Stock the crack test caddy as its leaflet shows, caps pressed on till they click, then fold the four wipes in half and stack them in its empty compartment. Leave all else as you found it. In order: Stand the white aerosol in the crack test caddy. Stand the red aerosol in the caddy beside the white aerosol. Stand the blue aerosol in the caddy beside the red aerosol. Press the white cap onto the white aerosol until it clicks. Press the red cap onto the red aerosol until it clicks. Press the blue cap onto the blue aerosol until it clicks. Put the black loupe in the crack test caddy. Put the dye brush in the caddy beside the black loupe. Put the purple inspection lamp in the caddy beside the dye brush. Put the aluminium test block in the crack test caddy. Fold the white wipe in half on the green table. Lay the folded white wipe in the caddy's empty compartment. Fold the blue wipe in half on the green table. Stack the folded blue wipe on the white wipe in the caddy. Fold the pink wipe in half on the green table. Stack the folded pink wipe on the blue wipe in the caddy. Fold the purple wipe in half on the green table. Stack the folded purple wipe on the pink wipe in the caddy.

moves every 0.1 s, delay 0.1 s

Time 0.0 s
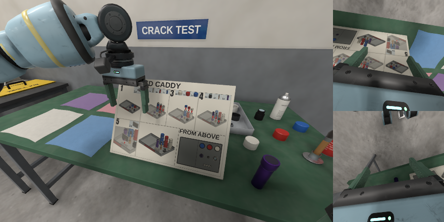C529 R550551256500600499407500536110e619513226 L469545339501600500407501536110e402512306 E521529

hold
E490500
E466500
E433499
E401498
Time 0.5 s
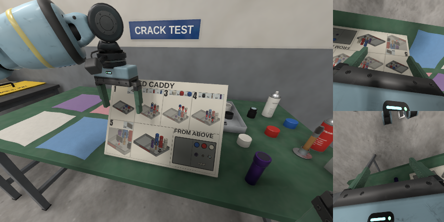C529 R548551258500600499405500532110e619513232 L464545338501600500405501532110e399512301 E519529

E379498
E373498
E384498
E411499
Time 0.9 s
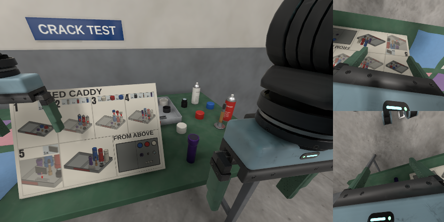C528 R527551279500600500402500479110e601513292 L414545305501600501402501480110e376512241 E488529

E446499
hold
hold
hold
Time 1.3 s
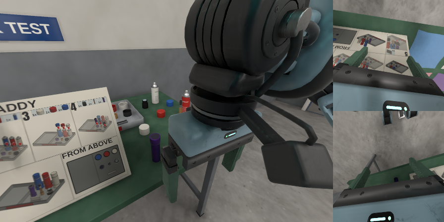C528 R514551285501600500410500456110e582514315 L398545283501600501410501457110e377513211 E474529

hold
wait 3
R500497500e497503503 L500497500e499502502
R500492500e493506506 L500492500e498504504
R500488500e492504506 L500487500e498501504
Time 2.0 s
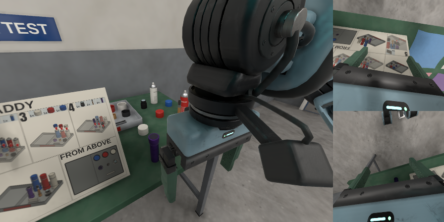C528 R513551285500600500410500456110e581515316 L397545282501600501410501456110e377513211 E474529

R500484499e492500505 L500483499e499496504
R500479499e492496504 L500479499e500493505
R500476500e491493503 L500476500e501491506
R500475500e493490502 L500475501e502487505
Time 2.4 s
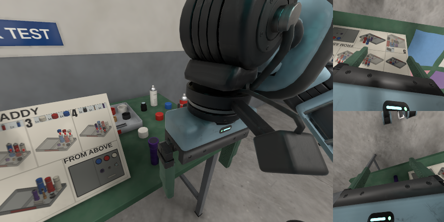C528 R513550286500600500410500456110e577521320 L396544283501600501410501456110e375518214 E474529

R500477500501500500500e494488501 L501476500e502485503
R500479500e496487500 L500478500501500501500e501485502
R500478500e496486500 L500478500e502485502
R500479500e497487499 L500479500e502485502
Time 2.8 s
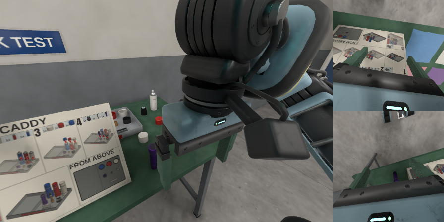C528 R511549289500600501410500456110e573525322 L395543286500600501410501456110e375522218 E474529

R500483500e498488499 L500482500e502486502
R500483500e498488499 L500483500e502486501
R500483500e498489499 L500483500e501486500
R500482500e498487499 L500482500e502484500
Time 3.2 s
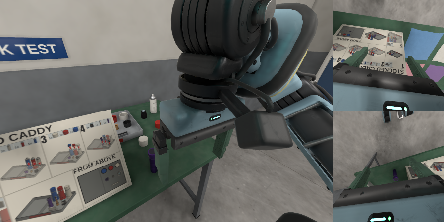C528 R511548290500600501410500456110e571527324 L395542288500600502410501456110e375523221 E474529

R500481500e499486498 L500481500e502482499
R500481499e499485498 L500481499e502481499
R500479499e500482497 L500479499e503478499
R500478500e502480496 L500477500e504477498
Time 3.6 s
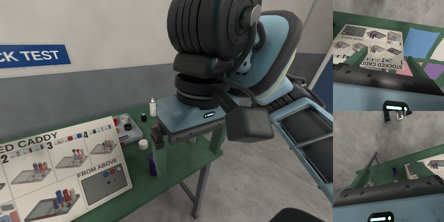C528 R509549293500600501410501456110e569530326 L393543290500600502410501456110e375525223 E474529

R501480500e503481496 L501480500e503480499
R501479500501500501500e503480495 L501478499e503479497
R500478500e503478494 L500477500501500500500e504477497
R500479499e504478493 L500478500e505479498
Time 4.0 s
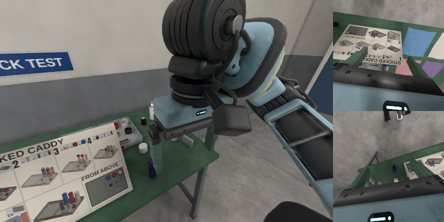C528 R508550296500600501410500456110e568532328 L392544293500600502410501456110e375525226 E474529

R500479499e504478492 L500479499e506479498
R500478500e505476491 L500478499e507477497
R500480500e505479491 L500480500e508479498
R500481500e504481490 L500482500e509480498
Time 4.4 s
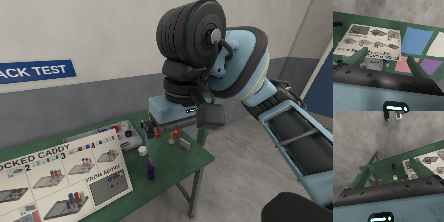C528 R505552302499600502410500456110e567533331 L389545300500600503410501456110e374527231 E474529

R500482501e505480488 L500482500e511480498
R500485501e507481486 L500486501e513481498
R500491501499500499500e507486487 L500493502499500500500e513486498
R499496502e504492492 L499498502e509492500
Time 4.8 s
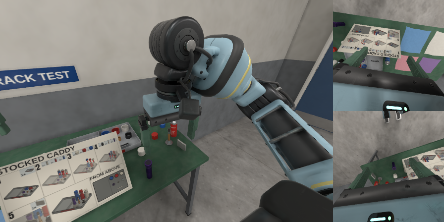C528 R500555312499600502410500456110e565536335 L384548309500600503410501456110e375529239 E474529

R499501502499500499500 L498504502498500500500
R499501501 L498504501
R500498500500500500500
L501494499501500500500
